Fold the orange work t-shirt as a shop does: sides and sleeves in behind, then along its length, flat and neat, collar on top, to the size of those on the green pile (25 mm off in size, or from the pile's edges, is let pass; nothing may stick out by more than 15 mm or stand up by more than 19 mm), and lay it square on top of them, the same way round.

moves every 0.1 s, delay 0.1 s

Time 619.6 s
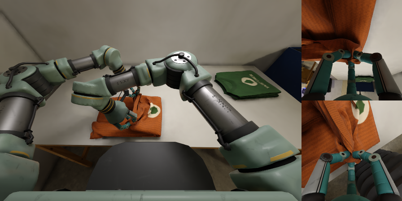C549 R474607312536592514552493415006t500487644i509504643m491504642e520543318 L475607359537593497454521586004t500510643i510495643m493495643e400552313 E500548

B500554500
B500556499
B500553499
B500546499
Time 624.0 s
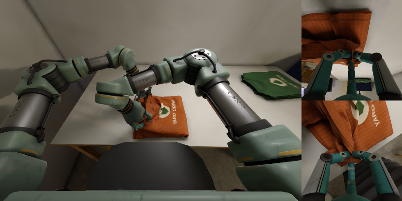C549 R492607312537592514552493415006t500487644i509504643m491504642e536543322 L492607359537593497454522586004t500510643i510495643m493495643e413553319 E500548

R522498499 L522499499 B500517500
R522498498 L522499499 B500517500
R522499498 L522498499 B500517500
R523499498e522504502 L523498499 B500518500
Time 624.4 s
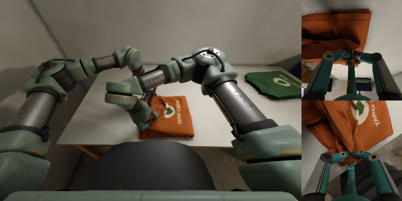C549 R499607312537592514552493415006t500487644i509504643m491504642e543543323 L499607359537593497454522586004t500510643i510495643m493495643e419553321 E500548

R523499499 L523498499 B500518500
R522499499 L522499499 B500518500
R523499499 L523499499 B500518500
R523499499 L523499498 B500518500
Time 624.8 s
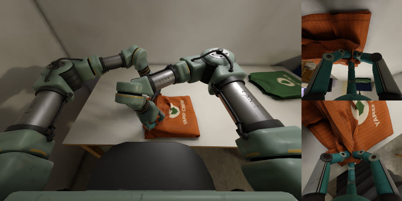C549 R506607312536592514552493415006t500487644i509504643m491504642e550543324 L507607359537593497454521586004t500510643i510495643m493495643e425553322 E500548

R523498498 L523499499 B500518500
R522498499 L522498499 B500517500
R522498499 L522498499 B500517500
R521499499 L521498499 B500517500
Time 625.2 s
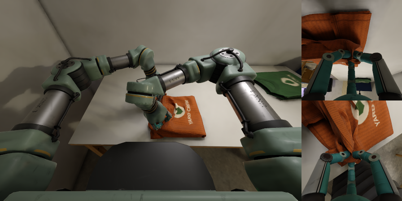C549 R513607312537592514552493415006t500487644i509504643m491504642e557543324 L514607359537593497454521586004t500510643i510495643m493495643e432553324 E500548

R521499499 L521499499 B500517500
R520499498 L520499499 B500516500
R520499498 L520499499 B500516500
R519499498 L519499498 B500515500
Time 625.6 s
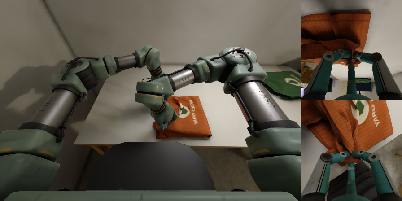C549 R520607312537592514552493415006t500487644i509504643m491504642e564542323 L521607359537593497454521586004t500510643i510495643m493495643e438553324 E500548

R518499499 L518498499 B500514500
R517499499 L517498499 B500514500
R517499499 L517498499 B500513500
R516498499 L515499499 B500512500
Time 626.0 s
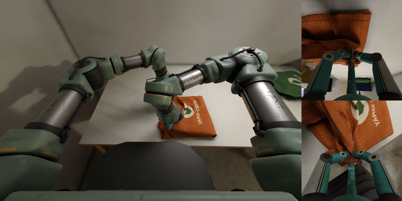C549 R526607312537592514552493415006t500487644i509504643m491504642e570542322 L527607359537593497454521586004t500510643i510495643m493495643e444553325 E500548

R515498499 L514499499 B500512500
R514498499 L514499499 B499511500
R512499498 L512499498 B499510500
R511499498 L511498498 B500509500
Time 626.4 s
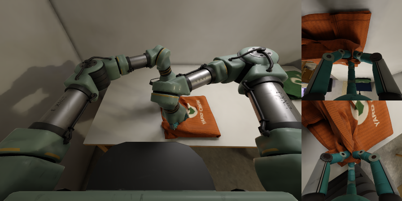C549 R531607312537592514552493415006t500487644i509504643m491504642e576541320 L532607359537593497454521586004t500510643i510495643m493495643e449552324 E500548

R510499498 L510498498 B501508500
R509499500 L509499500 B500507500
R508499499 L508499500 B500506500
R506498498 L507498498 B500505500
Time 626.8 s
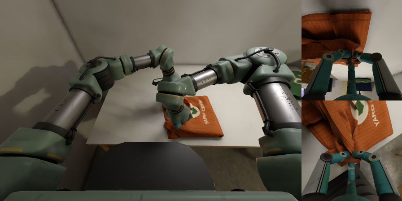C549 R535607312537592514552493415006t500487644i509504643m491504642e580541319 L536607358537593497454521586004t500510643i510495643m493495643e453552324 E500548

R505498498 L505498498 B500504500
L504498499 B500503500
R502499499 B500502500
R501499499 L501499499
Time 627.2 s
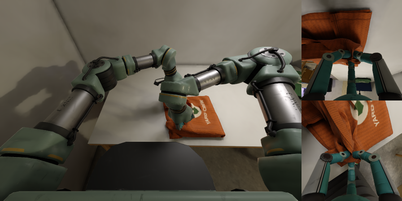C549 R537607312537592514552493415006t500487644i509504643m491504642e582541319 L538607359537593497454521586004t500510643i510495643m493495643e455552324 E500548

hold
hold
hold
hold
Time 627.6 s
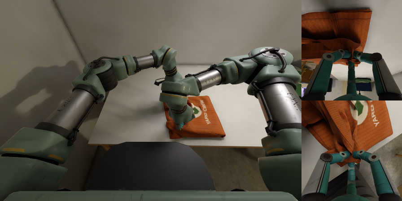C549 R537607312537592514552493415006t500487644i509504643m491504642e582541318 L538607359537593497454521586004t500510643i510495643m493495643e456552324 E500548

hold
R498499499500500498500 L496499499500500498500
R497500499500500496500 L494499499500500496500
R495500499500500494500 L492500499500500494500
R494501498500500493500 L492501499500500493500
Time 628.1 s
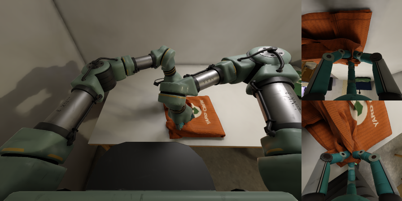C549 R537608312539591514551491415006t500487644i509504643m491504642e581540319 L537607359539592497455523586004t500510643i510495643m493495643e454553324 E500548

R493501498500500492500 L491502499500500493500
R492502498500500492500 L491502498500500492500
R491502498500500492500 L491501499501500492500
R490502498501500491500 L491502498501500491500
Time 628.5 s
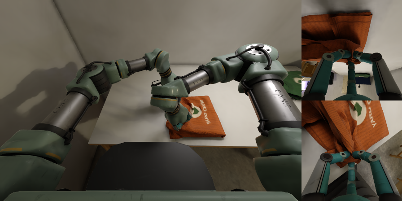C549 R535608312547587514550487415006t500487644i509504643m491504642e574539321 L535608358547588497457526586004t500510643i510495643m493495643e448557324 E500548

R490502498501500491500 L490502499500500491500
R490502498501500491500 L490503499500500490500
R490503498500500491500 L489503499500500490500
R490503498500500490500 L489503499500500490500
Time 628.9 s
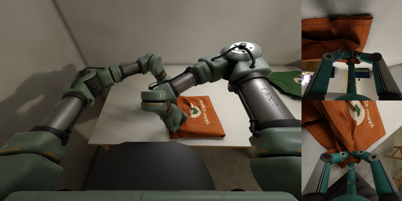C549 R532609311555582515549482415006t500487644i509504643m491504642e564539322 L533609358556583497460530586004t500510643i509495643m493495643e440562324 E500548

R489503498500500490500 L489503499500500490500
R489503498500500490500 L490504498500500490500
R489503498500500490500e466497499 L490504499500500490500
R489504498500500490500e465496498 L489504499501500490500
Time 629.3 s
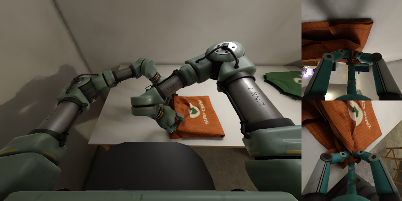C549 R529611311564575514546477415006t500487644i509504643m491504642e554539323 L530611358565576497463535586004t500510643i509495643m493495643e433569322 E500548

R489504498500500490500 L489504499501500490500
R490504498500500491500 L489503499500499490500
R490504498500500491500 L490504498500500491500
R491504498500500491500m520489486 L491503499500500491500
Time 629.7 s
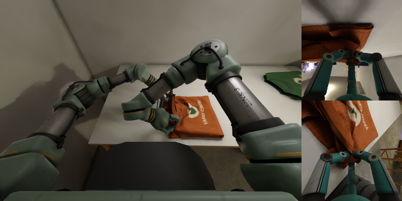C549 R526612311572568514543471415006t500487644i509504643m491504642e542538323 L526612358573568497467539586004t500510643i509495642m493495643e427575320 E500548

R491503498501500491500 L491503499500500491500
R491503498501500492500 L491503499500499492500
R492503498500500493500 L492503499500500492500
R492503498500500493500i479489485 L493502499501500493500
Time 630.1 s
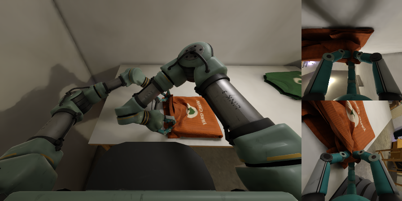C549 R523613311579560515540468414006t500487644i509504643m491504642e533539321 L523614358579561497471542586004t500510643i509495642m493495643e422581317 E500548

R493503498500500494500 L493503499500500493500
R494503498500500494500 L494502499501500494500
R495502498500500495500 L494502499500500494500
R496501499500499495500 L495502499500500495500
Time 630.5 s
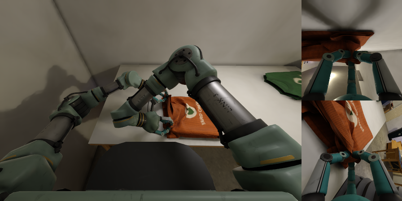C549 R521615311583554514538465414006t500487644i509504643m491504642e526540319 L521615358584554497475543586004t500510643i509495642m493495643e419586314 E500548

R497500499
hold
hold
hold
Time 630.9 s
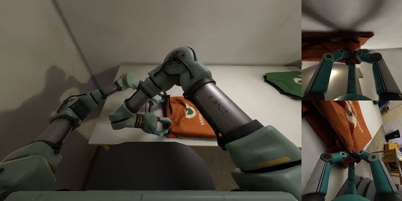C549 R520615311585551515537463415006t500487644i509504643m491504642e522541318 L520615358586551497476545586004t500510643i509495642m493495643e418589313 E500548

hold
Lm521513484
hold
L502499498
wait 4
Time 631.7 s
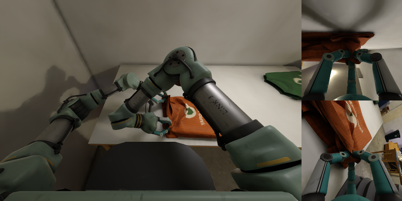C549 R520615311585551515537463415006t500487644i509504643m491504643e522541318 L520615358586551497476545586005t500511644i510495643m493495643e418589313 E500548

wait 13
Rt500516491i481490486m519490487 Lt500486492i482510488m518511487
Rt500514493i483491489m517492490 Lt500489494i486508491m514509490
Rt500513494i485492490m515492491 Lt500491495i488507493m512508492
R500499498t500508496i490495494m510496495 L500498500t500495498i492504497m507505496
R500499496t500497500i503502500m498502501 L499498501t500505501i503498501m496498501
R499499495t500491502i510506503m491506504 L499498503t500511502i509494503m488494503
R498499494t500491502i511507503m489507504 L498499504t500510502i509494503m488494503
R498499493t500488502i514509503m487508503 L498499505t500512502i511493503m487493503
R497499493t500494501i506504501m493504501 L497499505t500506501i506496501m494497501
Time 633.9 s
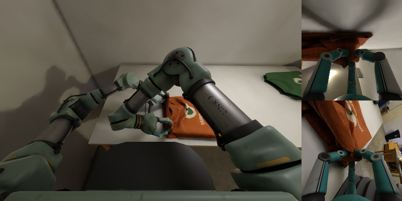C549 R520615310585551515537463415022t500480646i516509646m484509646e522541318 L520615359586551497476545586022t500520646i516491645m484491646e418588313 E500548

R495499493t500494500i506504500m494504500 L495498504t500507500i507496500m493496500
R493498494t500497500 L493497503i504498500m496498500
R489498495t500497500m497502500 L488497503t500504500i504498500m496498500
R485497496 L485496501i502499500
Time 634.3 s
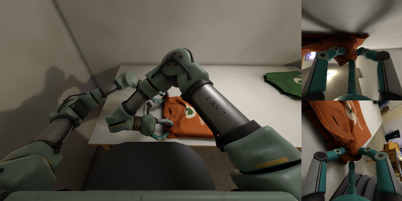C549 R518615308585551515537463415041t500472647i525514647m476514647e520542317 L518615361586551497476545586040t500528646i524486646m476486646e418588313 E500548

R481496498 L481496500
R478495498 L478494499
R475492499e482497491 L475492499
R475489498500501501500e487502494 L475489498500500501500
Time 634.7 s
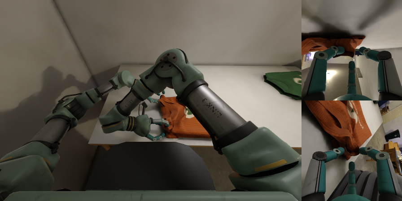C549 R512614307585551515537463415044t500470647i526515647m474515647e515541315 L512614362586551497476545586044t500530647i526485647m474485647e414587312 E500548

R480487499499501506500e502501501 L480488499501500505500
R487487499499501512500 L486488500501499510500
R492486499498501517500 L492488500501500514500
R495485499498501518500 L494487500500499515500
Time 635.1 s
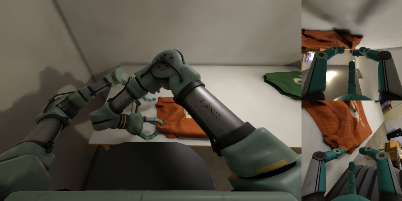C549 R505611307582555514538464415044t500470647i526515647m474515647e514541315 L505611362584555498474543587044t500530647i526485647m474485647e409583311 E500548

R495483499498502518500e530487510 L493486500500500515500
R495482498498502518500 L492486500500499515500
R496481498498502518500 L492484500500500515500
R499481498497502518500 L494483500500500515500
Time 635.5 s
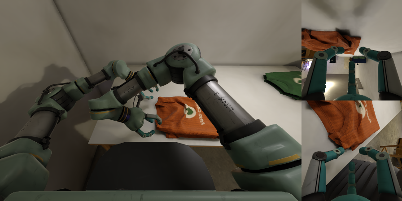C549 R502606307569571511544471415044t500470647i526515647m474515647e523538318 L502608362573568498467538586044t500530647i526485647m474485647e408573314 E500548

R502481498497501518500 L496482500501500515500
R503481498497501519500 L498482500501500516500
R505481498497501519500 L499482499501499516500
R506480498497502518500 L499482498501499515500
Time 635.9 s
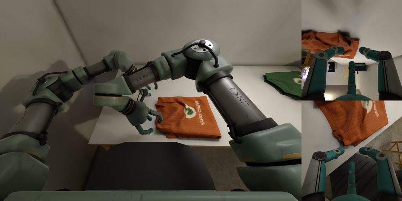C549 R501601306553584508548478415044t500470647i526515647m474515647e535536321 L499603363561579499461531587044t500530647i526485647m474485647e411563317 E500548

R508481498498502518500 L499482498500499515500
R509482497498502518500 L500482498500500515500
R510483497498502518500 L500483499500500515500
R511484497497501518500 L501484499501500515500
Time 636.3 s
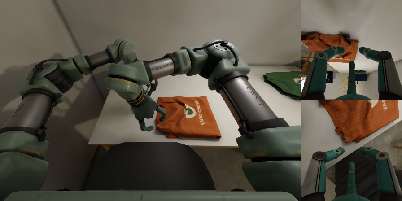C549 R502595306534594504550486415044t500470647i526515647m474515647e549538323 L498598363546589500455524586044t500530647i526485647m474485647e416552320 E500548

R511485498497501518500 L501485499501500515500
R511488498497501517500 L502487499501500514500
R508491498 L501491499500499510500
R504495499499501506500
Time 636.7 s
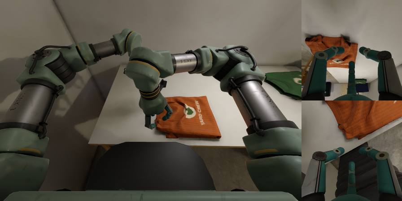C549 R505591305514599501551493414044t500470647i526515647m474515647e563542323 L498593363531595500452515586044t500530647i526485647m474485647e423542321 E500548

hold
R499499499
hold
L500498498
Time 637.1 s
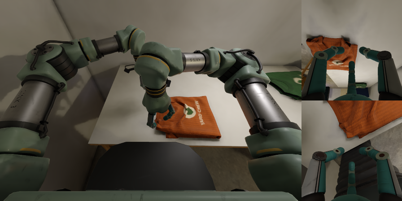C549 R506590305509600500551495414044t500470647i526515647m474515647e566543323 L498593363526597500451513586044t500530647i526485647m474485647e425540322 E500548

hold
R500500499501500501500t500501500i499500500m501499500 L501499498500501501500t500499500i499501500m502501500
R500503500502500503500 L502502497499501505500i499500500m501500500
R499507501503500506500 L503506496498501509500
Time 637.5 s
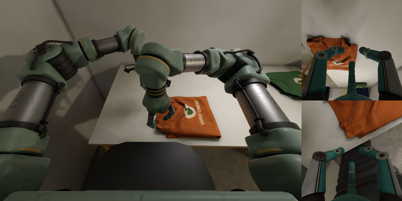C549 R506590305508600500551496414043t500471647i525515647m474515647e567544323 L498593363526597500451513586043t500530647i526485646m475486647e425540322 E500548

R499511503503499508500t500505498i495497498m506497498 L504509495498501512500t500496499i495503498m505503498
R499513504504499509500t500501500i500499500m501499500 L505511494497501514500t500500501i500501500m500501500
R499515504504499509500t500504499i496497499m505497499 L505513493497501514500t500497499i496503499m505503499
R498516505504499509500t500500501i500500501m500500501e516527497 L505514493497500514500t500499500i500500501m500500501
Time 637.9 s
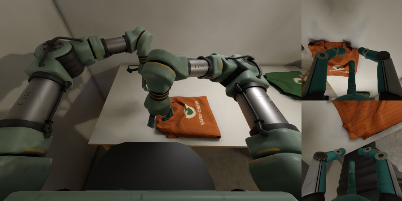C549 R505594307500600504551504414037t500473646i523513646m477513646e570548322 L499596361513599497451509586038t500528647i523487646m477487646e432537322 E500548

R498517505504499509500t500503499i497498499m504498499 L504514492497500514500t500496499i496502499m504502499
R497518505504500509500t500499500i501501500m500501500 L504515492497500514500t500501501i501499501m499499501
R497518505504500509500i500500501m499501500 L505515492497501514500t500498500i496502499m504502499
R497518505504500510500t500499501 L505516492497501514500t500501501i501499501m498499501
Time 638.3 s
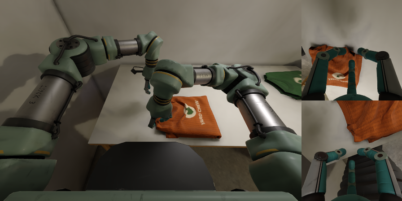C549 R504599309490599508551513415033t500475646i522513646m480512646e575556321 L500601359497600493450504586034t500526646i522488646m479488646e442536323 E500548

R498517506504499510500 L505515492497501514500
R498517505504499509500 L504515492497501512500t500501500
R497516505 L504514492498501509500
R497516504 L503514493
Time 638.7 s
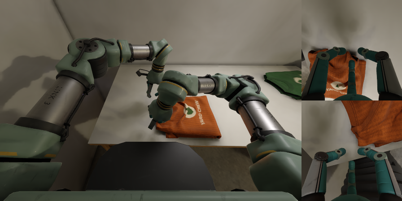C549 R503605311479597512550521416035t500474647i522513647m478513646e580564319 L501606357482598490450500587036t500526647i522487647m478487647e453537323 E500548

R496514505501500501500 L502512493500500502500
R497512504 L501510494
hold
L500502497
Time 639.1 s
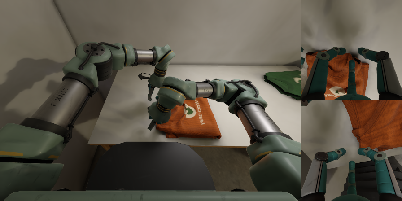C549 R502610313477597513550523416035t500474647i522513647m478513646e582569318 L502610355479597489451499587036t500526646i522487647m478487647e456539323 E500548

R499500499
hold
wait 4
R498498499 L497499499
hold
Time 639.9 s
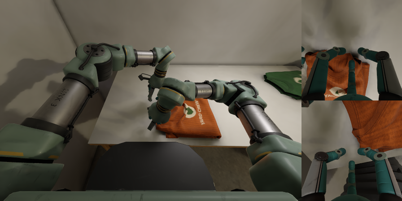C549 R502611313477596513549523416035t500474647i522513647m478513646e581569318 L502611355479597490451499587036t500526646i522487647m478487647e456540323 E500548

hold
R499499499
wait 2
R501502499 L501501499
R502505499 L502504499
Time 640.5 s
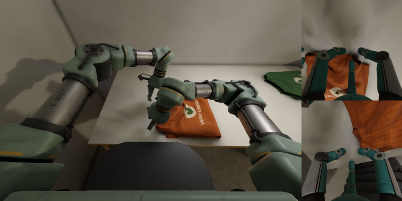C549 R501611313477596513549523416035t500474647i522513647m478513646e581569318 L501611355479597490451499587036t500526646i522487647m478487647e455540323 E500548

R503508499 L503507498
R503509499 L504509498
R502510499 L504510498
R502511499 L503511499
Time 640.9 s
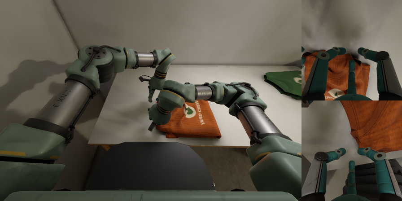C549 R503614313477596513549523416035t500474647i522513647m478513646e582571317 L502614355479597490451499587036t500526646i522487647m478487647e457541323 E500548

R502512499 L502512499
R501513499 L501513499
R500513500 L500513499
R499512499 L500512499
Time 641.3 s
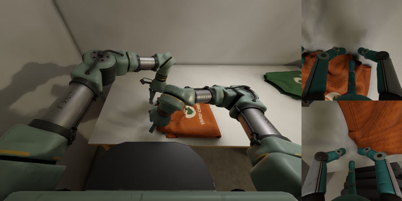C549 R503618313477596513549523416035t500474647i522513647m478513646e584574316 L503618355479597489451499587036t500526646i522487647m478487647e458544323 E500548

R499512499 L499512498
R499511499 L499511498
R500510499 L499510498
R500508499 L499508499
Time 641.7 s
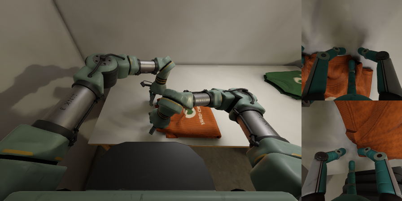C549 R503622313477597513549523416035t500474647i522513647m478513646e584577315 L504622355479597489451499587036t500526646i522487647m478487647e458547323 E500548

R499505499 L499505499
hold
R499501499i501501500
hold
Ri502502501
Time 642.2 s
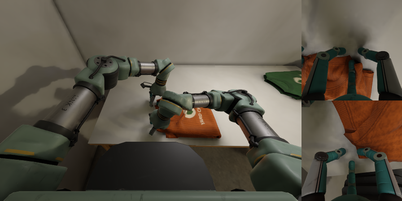C549 R503624313478597513549523416034t500474647i521512646m478513646e584578315 L504624355479597490451499587036t500526646i522487647m478487647e459549324 E500548

Ri503502501
hold
Ri503503502 Lm499499500
Ri504503502
hold
Ri504503502
Lm499499501
Ri505504502
hold
hold
Ri505504503 Lm498499501
hold
Ri506504503
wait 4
Ri507505503
hold
hold
hold
Ri507505502
hold
hold
hold
Ri508505503
hold
hold
L499501499
R500502499 Lm498499500
R499503498
R498503497 L497501499
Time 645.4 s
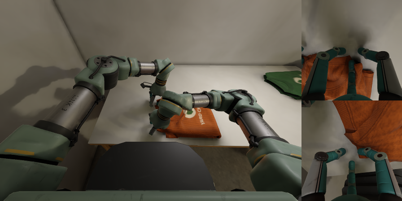C549 R503624314478596514550523416035t500474647i522513646m478513646e584578315 L504624355479597490451499587036t500526646i522487647m478487646e459549324 E500548

R497503496 L496501500
R496502496i508506503 L495501501m498499501
R495502495 L494500501
R494503494 L493500502m498500502
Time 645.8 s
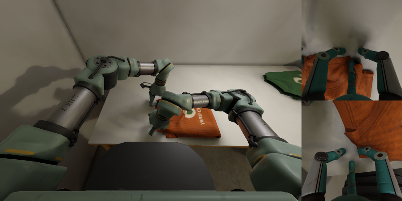C549 R503624313478597514550523416036t500474647i524512647m478513646e583578315 L503624355479597490451499587036t500526646i522487647m477486646e458549324 E500548

R494503493i504507502 L492500502
R494503492 L492501502
R493503492i501508502 L492501502m498501501
R493503492i500508502 L492501502
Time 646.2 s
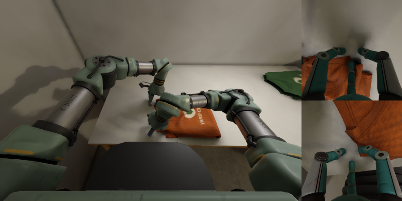C549 R501624312478597514550524416038t500474647i527512647m478513646e581578316 L501624356479597490451499587037t500526646i522487647m478486647e457549324 E500548

R493503492i499509502 L492501502
R494503492i498509502 L491501502m498502501
R493503492i498508502 L491501502
R493503492i498508502 L491501502
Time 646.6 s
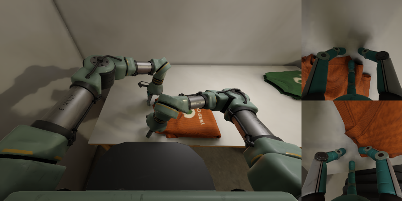C549 R499624310478597514550524416037t500474647i525513647m478513646e579578317 L499624357479597489451499587036t500526646i522487647m478486647e455549324 E500548

R493503492 L492501502
R494503492 L493501502m497501501
R494503492 L493500502
R494503493 L493500502
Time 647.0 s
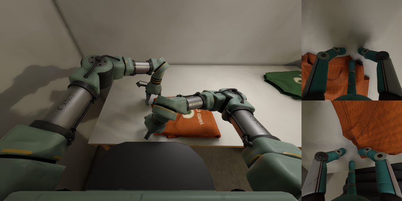C549 R498624308478597514550523416036t500474647i522514647m478513646e577578317 L497624358479597489451499587036t500526646i522487647m478487647e454549324 E500548

R495503494i501506502 L494500502
R495503494 L495501501
L496501501m497500501
hold
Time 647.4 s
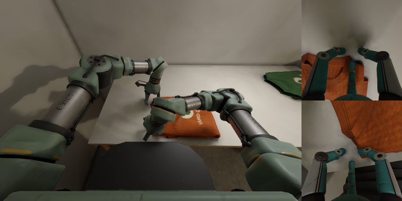C549 R496624307478597514550523416035t500474647i522514647m478513646e575579318 L496624359479597489451499587036t500526646i522487647m478488647e453549324 E500548

Lm496500501
Ri502506502
hold
hold
Lm496500501
hold
Ri502506502
L498500499
Ri503506502
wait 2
R497494498 L498493499m497500502
